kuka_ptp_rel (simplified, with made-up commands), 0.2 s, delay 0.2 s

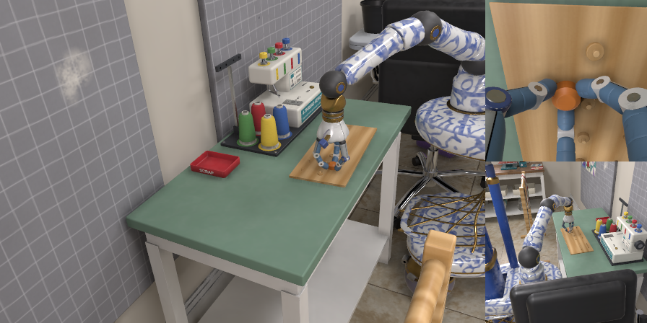R joints -65 55 -8 57 7 67 82, 354 536 763, 0 0 -100, 91 -40 0, 22, tips 0 -19 146, 16 10 146, -17 10 146. Torso joints 381. Base. Camera -96 1639 1470, 50 -71 -50, -85 -53 -10

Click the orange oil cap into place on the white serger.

PTP_REL {A1 0.36, A2 -1.55, A3 -0.02, A4 -0.14, A5 -0.20, A6 1.69, A7 -0.53}
GRIP(7.6)
